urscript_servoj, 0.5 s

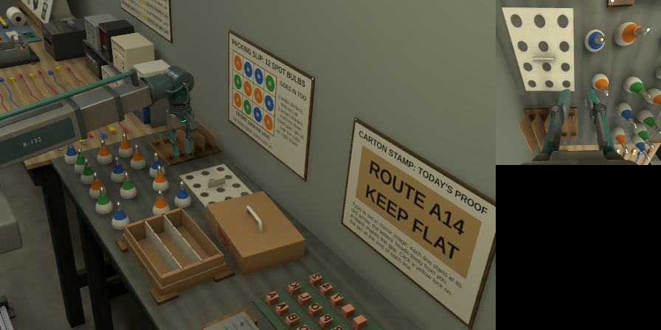R joints -3 96 92 74 0 -96 93, 671 32 956, 0 -1 -100, -100 0 0, 28. Torso joints 627. Base. Camera -1 -1416 1868, 46 72 -52, 85 -52 2
servoj([-0.0538, 1.6775, 0.092, 0.074, -0.0083, -1.6801, 1.6220])
rq_move(181)
set_torso([0.627])
set_base([0.000, 0.000, 0.0000])

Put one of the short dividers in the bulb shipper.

servoj([-0.2296, 1.6627, 0.132, 0.115, -0.0026, -1.6631, 1.7982])
